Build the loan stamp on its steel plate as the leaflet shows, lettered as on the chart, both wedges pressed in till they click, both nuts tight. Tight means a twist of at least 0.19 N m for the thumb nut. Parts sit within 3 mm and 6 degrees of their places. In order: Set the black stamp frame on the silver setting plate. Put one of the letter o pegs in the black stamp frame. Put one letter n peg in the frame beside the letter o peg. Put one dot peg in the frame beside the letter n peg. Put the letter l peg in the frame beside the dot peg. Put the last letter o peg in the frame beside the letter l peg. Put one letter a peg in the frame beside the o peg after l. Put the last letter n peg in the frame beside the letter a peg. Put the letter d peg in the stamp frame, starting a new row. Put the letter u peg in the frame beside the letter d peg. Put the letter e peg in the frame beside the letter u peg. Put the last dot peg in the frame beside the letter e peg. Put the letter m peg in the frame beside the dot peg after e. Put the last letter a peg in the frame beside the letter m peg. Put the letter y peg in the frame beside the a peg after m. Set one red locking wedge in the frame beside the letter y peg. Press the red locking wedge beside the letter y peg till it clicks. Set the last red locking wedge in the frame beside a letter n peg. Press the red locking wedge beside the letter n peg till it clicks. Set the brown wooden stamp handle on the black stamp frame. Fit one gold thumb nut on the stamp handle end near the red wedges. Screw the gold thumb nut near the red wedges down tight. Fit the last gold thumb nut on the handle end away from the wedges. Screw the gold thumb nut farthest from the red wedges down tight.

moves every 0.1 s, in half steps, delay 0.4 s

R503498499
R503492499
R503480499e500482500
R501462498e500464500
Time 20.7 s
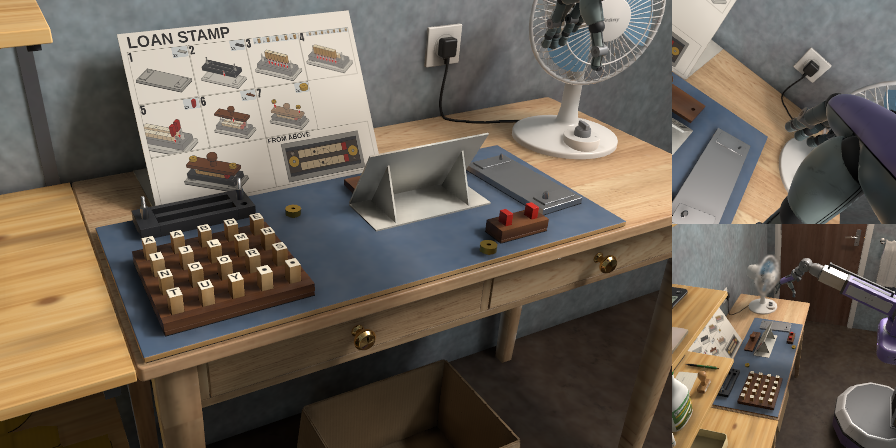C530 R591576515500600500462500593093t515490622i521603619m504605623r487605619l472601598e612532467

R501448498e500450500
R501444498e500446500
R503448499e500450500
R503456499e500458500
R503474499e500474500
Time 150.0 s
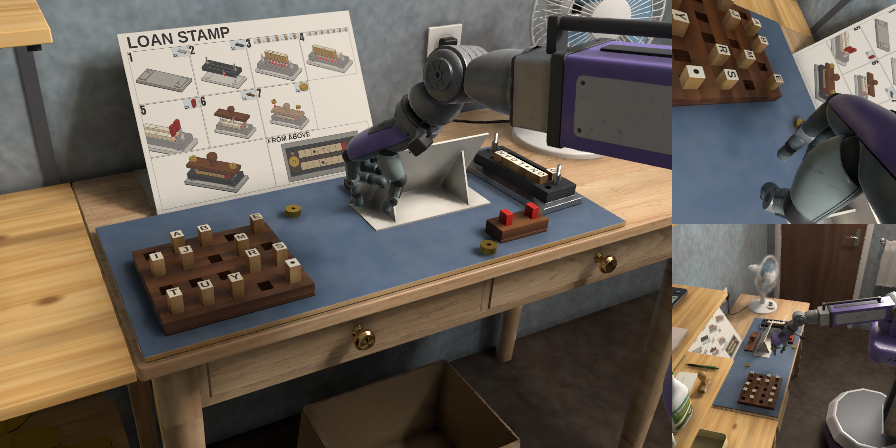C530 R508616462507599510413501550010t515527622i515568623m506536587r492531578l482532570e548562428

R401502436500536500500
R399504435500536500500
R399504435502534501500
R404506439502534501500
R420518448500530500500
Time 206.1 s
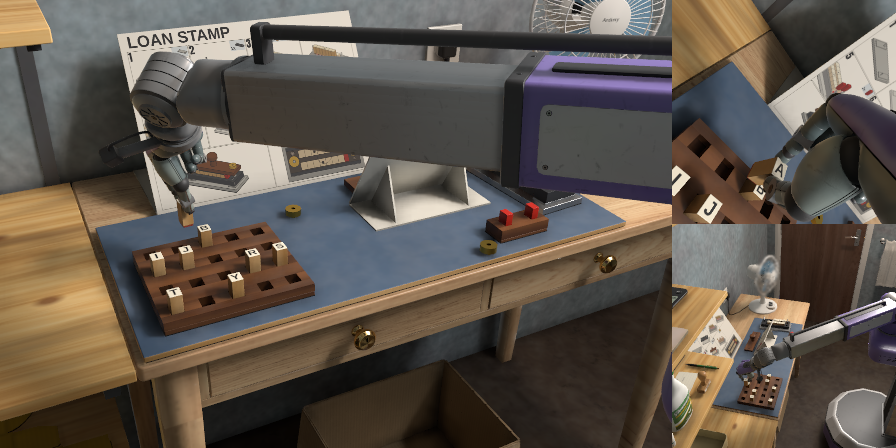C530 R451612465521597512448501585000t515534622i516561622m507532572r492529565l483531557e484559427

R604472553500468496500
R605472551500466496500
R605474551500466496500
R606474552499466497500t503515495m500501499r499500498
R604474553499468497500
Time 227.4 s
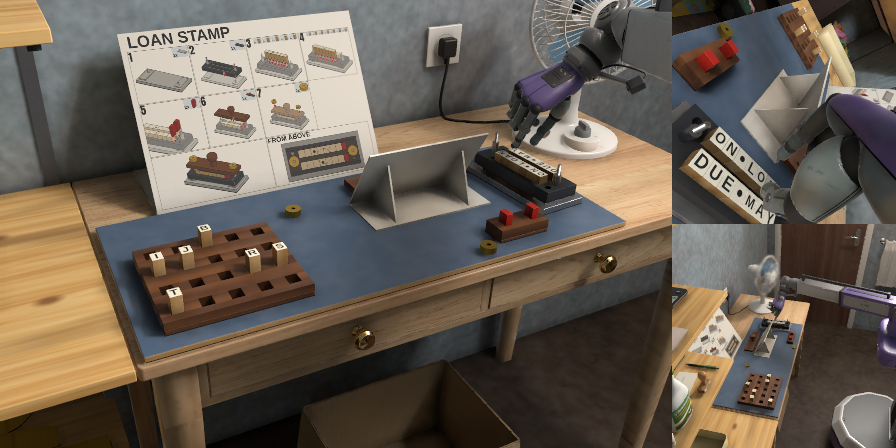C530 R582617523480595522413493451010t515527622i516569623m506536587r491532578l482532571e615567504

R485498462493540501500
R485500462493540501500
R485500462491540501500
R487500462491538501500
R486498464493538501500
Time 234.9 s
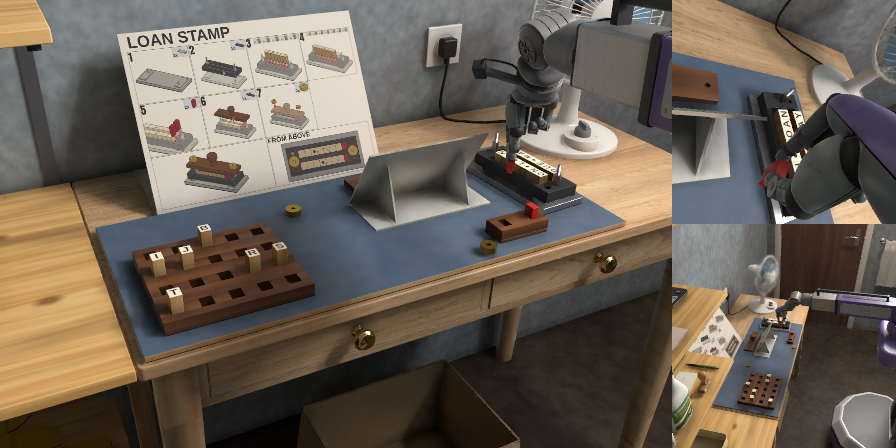C530 R572614509496600494527507596000t515537621i516564623m507532571r492528565l483531557e578560462

R514494555496540498500
R514494555497542501500
R514494555497542501500
R514498555496540500500
R513504553496538500500
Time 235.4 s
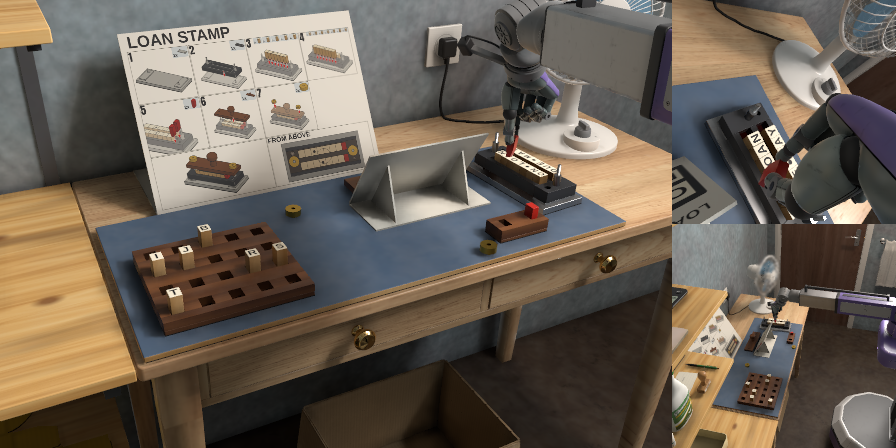C530 R575613522493599493556510582000t515537621i516564623m507532571r492528565l483531557e574559476

R511516541497532501500
R509524525500524500500
R504520510500512500500
hold
hold
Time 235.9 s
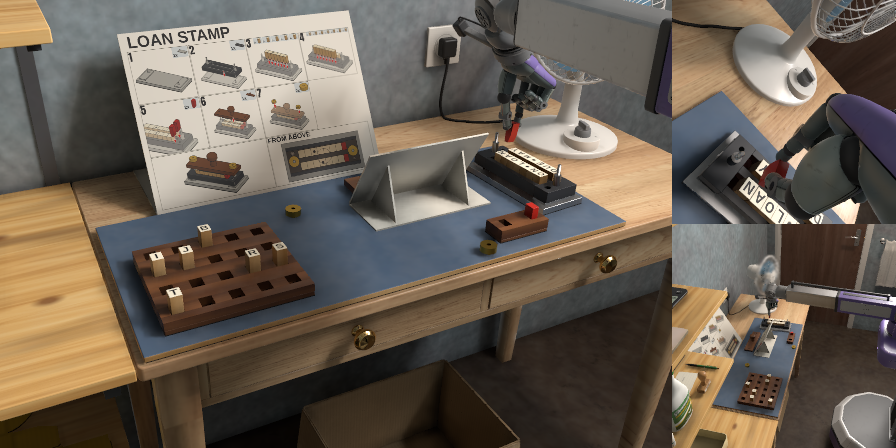C530 R578613536489599493581513557000t515537621i516564623m507532571r492528565l483531557e571558496

hold
hold
hold
R503496499
hold
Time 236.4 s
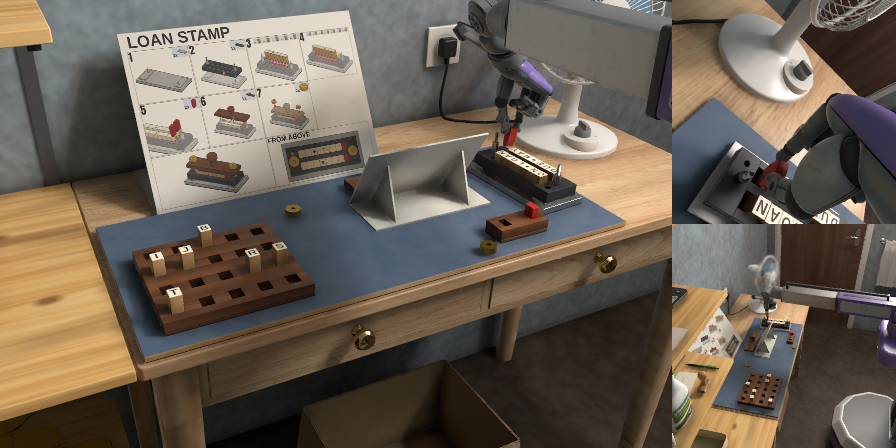C530 R579617539489599493587513548000t515537621i516564623m507532571r492528565l483531557e570561502

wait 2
R501500498
R501504498501500498500
R501508498
R501510498503500499500
R503512499503500499500
R503510499503500497500
R503510499
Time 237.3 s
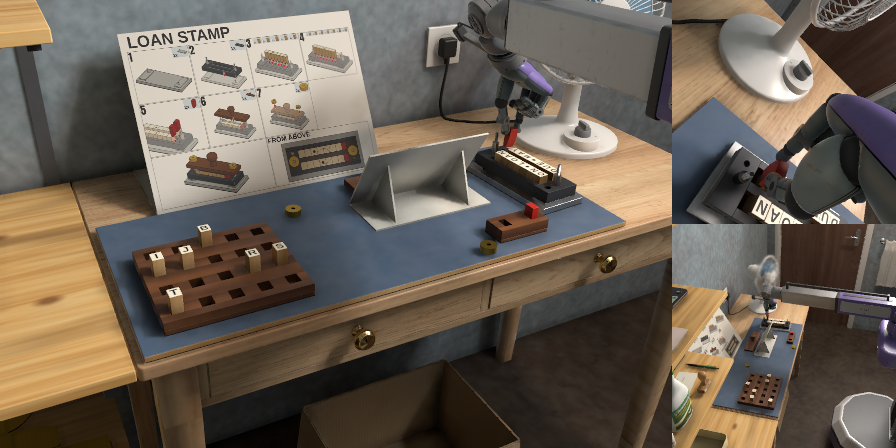C530 R579617539489599494587513548000t515537621i516564623m507532571r492528565l483531557e570562502

R501508498
R503506499
R502504501
R504502502
R507500503
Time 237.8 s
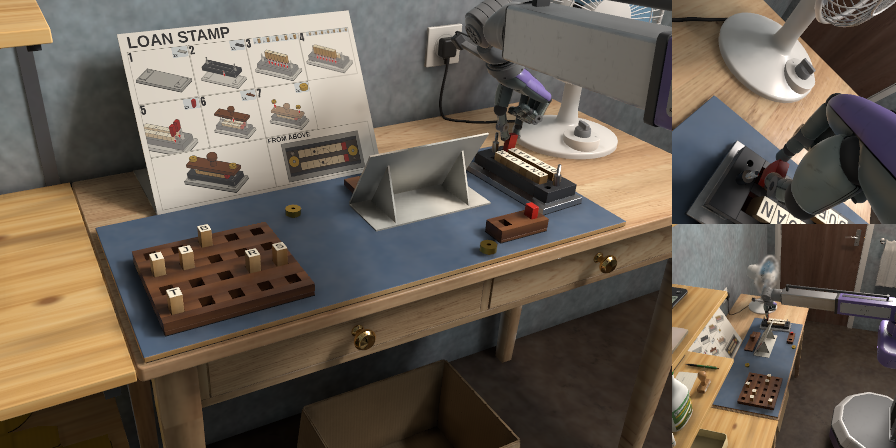C530 R579621539491599495587510548000t515537621i516564623m507532571r492528565l483531557e569565501

R508500501502500496500
R501502498506500490500
R494504493509500482500t501513495m500501499r500501498
R492506493509500482500
R494508493509500484500
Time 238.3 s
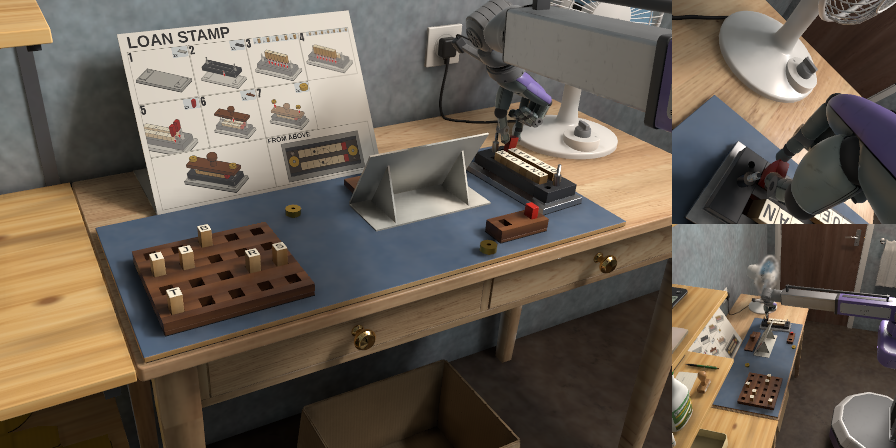C530 R580622540491599495587510548000t515537621i516564623m507532571r492528565l483531557e570566502

R495510496507500488500
R497508497506500491500
hold
hold
hold
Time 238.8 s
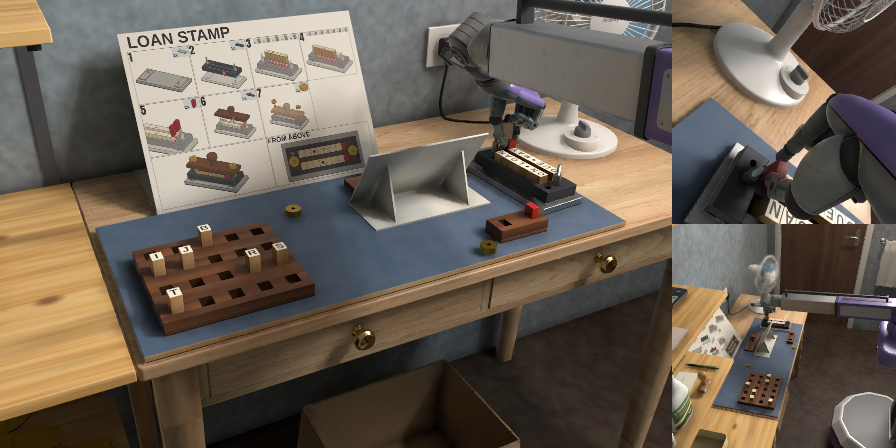C530 R579623539504600502587496549000t515537621i516564623m507533570r492529564l483531556e564570498

Rt501508497i501491498r500500499
Rt500501500i500499500r500500499
R503496499t500499500i500501500r499500500
Rr499500500
Rt500499500i500501500r500500499
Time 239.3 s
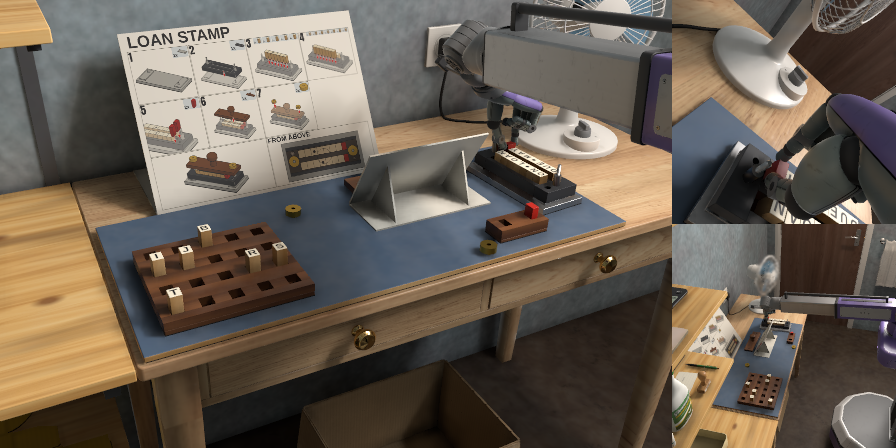C530 R578624539506600504587493548000t515536621i515564623m507533570r492529564l483531556e562573497

Rr500500499
Rt500496499i500504500
Rt500492500i500504500m500501505r500500504l500500502
Rt500493500m500501510r500499506l500499506
Ri499500500m500500510r499501509l500500507
